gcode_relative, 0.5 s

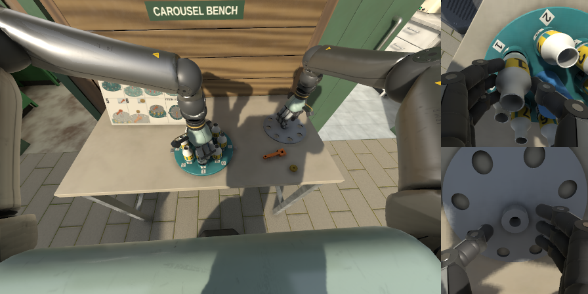R 658 -381 52, 1 1 -100, -36 93 0, 54, tips 0 -36 145, 23 34 147, 0 35 147, -23 35 147. L 455 51 105, -3 -1 -100, 83 55 -3, 35, tips 0 26 144, 23 -21 145, 0 -27 147, -23 -20 145. Base. Camera 128 -5 587, 58 -3 -81, -6 -100 0

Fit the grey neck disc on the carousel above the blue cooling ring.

T1 G91 G1 X1.3 Y0.6 Z-25.8 A0.0 B0.0 C0.0 S54.5
T2 G91 G1 X0.4 Y-1.5 Z-15.3 A0.0 B0.0 C0.0 S20.4
